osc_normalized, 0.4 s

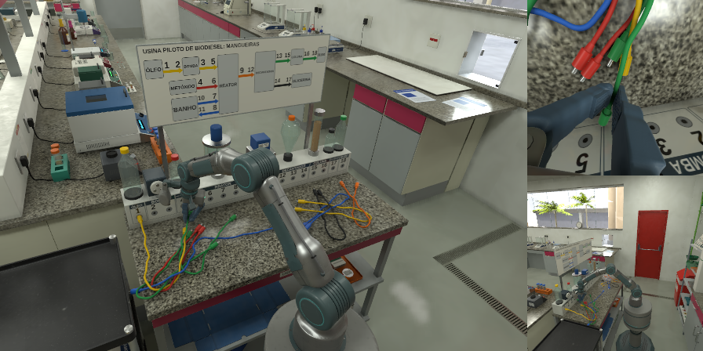R 631 296 42, 10 11 -99, 29 95 14, 6. Base. Camera -452 389 962, 78 -30 -55, -33 -94 4

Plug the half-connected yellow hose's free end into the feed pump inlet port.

[-0.161, 0.301, 0.063, -0.002, -0.008, 0.339, 1.00, 0.000, 0.000, 0.000]
